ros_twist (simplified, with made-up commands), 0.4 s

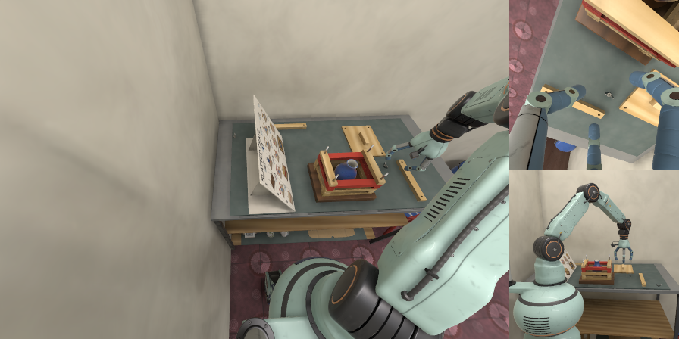R 402 -387 171, 1 0 -100, 100 -1 1, 75, tips 0 -21 147, 50 29 147, -50 29 147. Base. Camera 38 206 737, 54 -3 -84, -5 -100 0

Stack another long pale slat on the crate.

twist: {linear: {x: 0.022, y: -0.131, z: -0.079}, angular: {x: 0.00, y: 0.02, z: -1.44}}
gripper: {position: 0.075}
thumb: {thumb_x: 0.000, thumb_y: 0.000, thumb_z: 0.000}
index: {index_x: 0.000, index_y: 0.000, index_z: 0.000}
middle: {middle_x: 0.000, middle_y: 0.000, middle_z: 0.000}
cmd_vel: {linear: {x: 0.000, y: 0.000}, angular: {z: 0.000}}
